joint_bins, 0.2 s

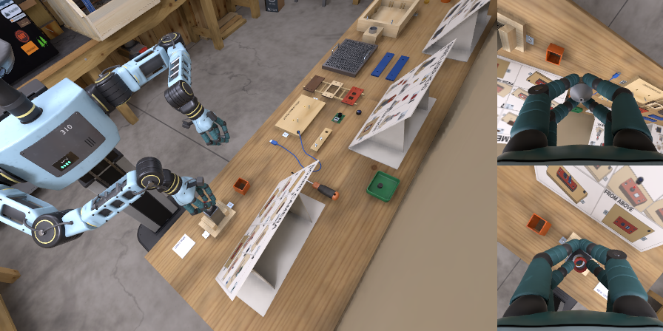R joints 71 -10 -66 64 49 -81 116, 544 160 166, 33 27 -90, 64 -77 0, 0, tips 19 -6 131, 19 4 131, -19 17 131, -19 -17 131. L joints 108 91 -104 132 -109 81 162, 428 365 194, 38 14 -91, -48 87 -7, 3, tips 19 11 130, 19 -9 130, -19 -7 130, -19 9 130. Torso joints 752. Base. Camera 963 65 861, -47 33 -82, 76 63 -18

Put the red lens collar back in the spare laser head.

128 127 128 128 128 128 128 0 128 128 128 128 128 128 128 128 128 128 128 128 128 128 128 128 128 128 128 0 128 128 128 128 128 128 128 128 128 128 128 128 128 128 128 128
